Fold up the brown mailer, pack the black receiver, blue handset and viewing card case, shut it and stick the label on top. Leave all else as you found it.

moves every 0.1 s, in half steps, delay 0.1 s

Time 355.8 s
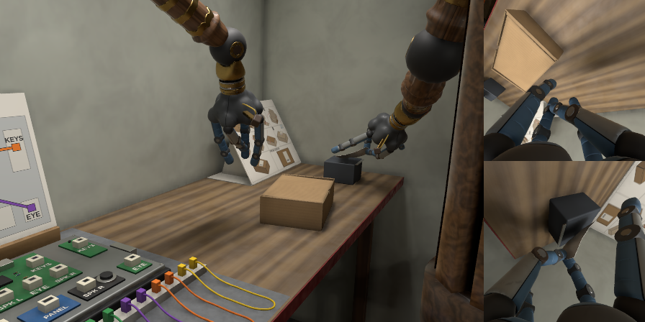C513 R608572599478562575483422560000t500493677i633500669m501506677r369500670e591498450 L497560505511594532469534411000t500473661i532495689m499465690r468497689e431436417

R434474418500494500500
R433478420500494500500
R433478420499492502500i498500501r496500497
R434476418499492502500i496500502
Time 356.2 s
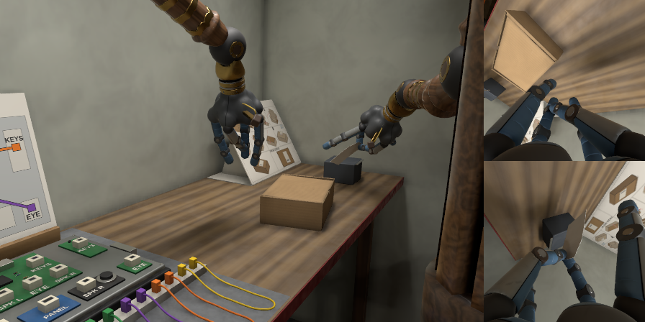C513 R595565581477563574480423560000t500493677i630500671m501506677r376500674e600506426 L497559505511594532469534411000t500473661i532495689m499465690r468497689e431436417

R433478417500494500500i495500503
R431482416500494500500i495500503
R431486416497492500500
R431492416497492500500
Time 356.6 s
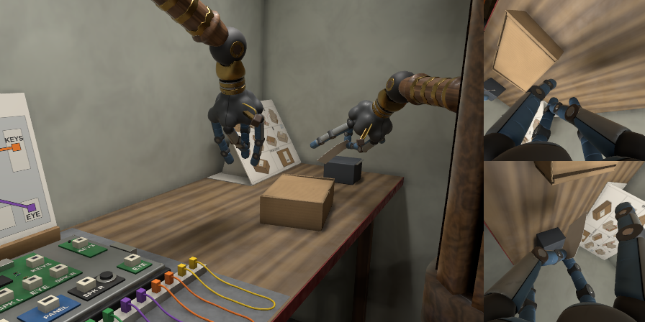C513 R580561563474564572477423560000t500493677i624500673m501506677r377500675e619507410 L497559505511594532469534411000t500473661i532495689m499465690r468497689e431436417

R431496416499494502500e550492468
R431496416499494502500
R430496415497492500500
R432498414
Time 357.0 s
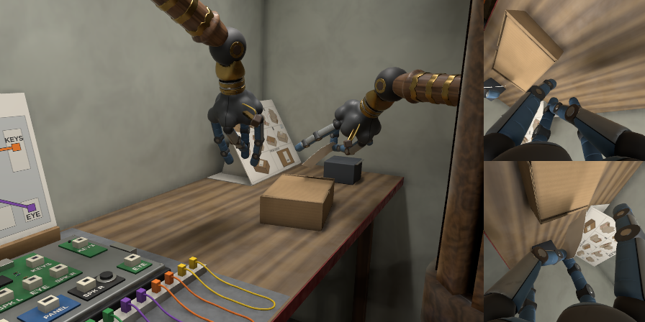C513 R565559545471565570475424560000t500493677i623500675m501506677r377500675e631506402 L497560505511594532469534411000t500473661i532495689m499465690r468497689e431436417

R432498414497494500500
R433498417497494500500
R448498437498494499500
R476498469
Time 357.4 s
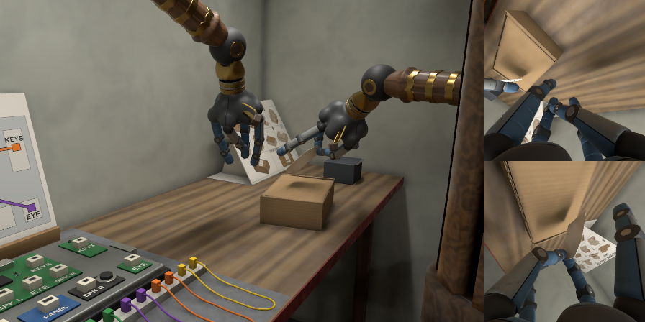C513 R550559527469566568472425560000t500493677i622500675m501506677r377500675e635504396 L497559505511594532469534411000t500473661i532495689m499465690r468497689e431436417

Rt500526480i499500500m498462467r494500496
R500500500499500502500t500523483m498465472r495500497
Rt501518487i496500502m498472479r497500498
Rt501513492i494500503m498480486
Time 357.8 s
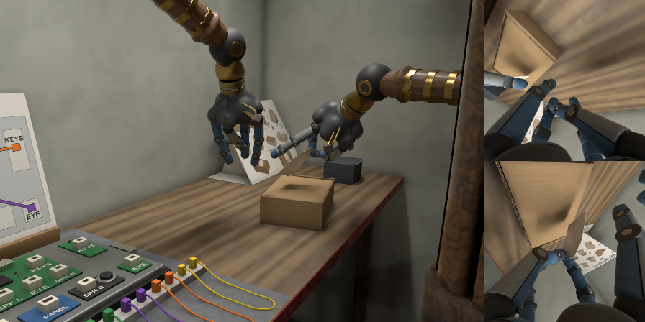C513 R547559523468567567471426560000t500493677i621500675m501506677r376500674e636504395 L497560505511594532469534411000t500473661i532495689m499465690r468497689e431436417

Rt501512492i496500502m498481487r497500498
Rr495500497
R500496497
hold
